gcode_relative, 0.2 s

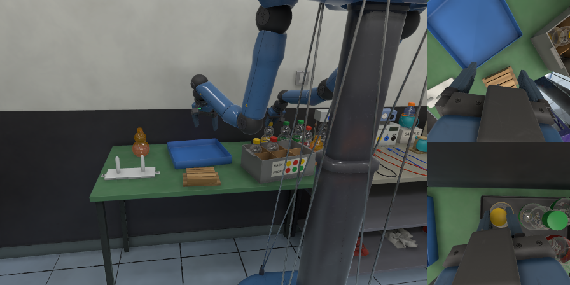R 725 -14 154, 51 14 -85, 27 -96 0, 34. L 426 398 234, 24 -17 -96, -56 -83 0, 94. Base. Camera -874 500 636, 93 -10 -35, -10 -99 3

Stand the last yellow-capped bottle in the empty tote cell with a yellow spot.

T1 G91 G1 X-1.7 Y-0.3 Z29.6 A0.0 B0.0 C0.0 S31.2
